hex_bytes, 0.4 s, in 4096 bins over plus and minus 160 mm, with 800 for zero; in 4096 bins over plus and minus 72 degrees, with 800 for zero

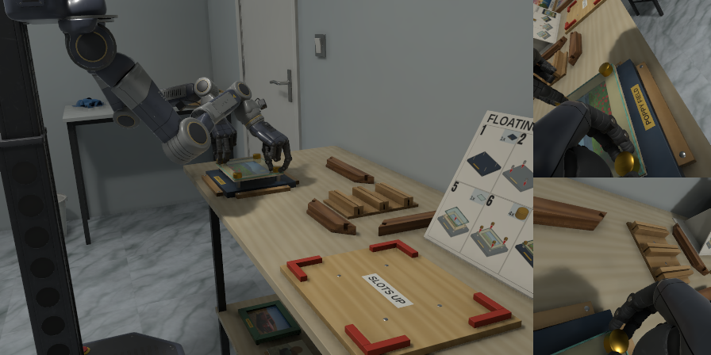R 10 403 1464, 0 100 1, 88 1 -48, 17, tips 13 31 124, 25 63 126, 6 63 125, -10 40 59, -21 40 54. L -168 403 1594, 0 100 0, -45 0 89, 17, tips 16 -32 124, 24 -63 125, 5 -63 125, -10 -40 58, -21 -40 53. Base. Camera 463, -1 28 96, 100 5 0

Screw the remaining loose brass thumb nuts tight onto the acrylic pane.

8157F5801803807BF8FCE82E7E68148008008007F68088107F48087FD7FC80A7E97ED8067F48087FFBF1FA38008008008008008008008008007F47F87FC7FC7F27F8800800800
